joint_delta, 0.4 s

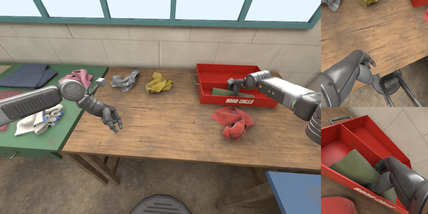R joints 83 36 -101 45 -96 34 -165, 697 -369 837, 4 -4 -100, 100 1 4, 45, tips 15 17 125, 21 77 126, 4 76 125, -13 77 122, -27 79 109. L joints 77 65 -87 106 103 -64 49, 386 209 898, -57 -51 -64, -78 9 62, 15, tips 15 -26 125, 15 -68 126, 6 -44 74, -10 -40 66, -21 -39 59. Torso joints 289. Base. Head 4 46. Camera 94 6 1377, 66 5 -75, 7 -100 0

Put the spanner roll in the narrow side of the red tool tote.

R503503499506496500505497t500503499i500499499r500500500l500500500 L500500500500500500500499t500500500i499500500m500501499r500500500l500500500 B500500500 E500500
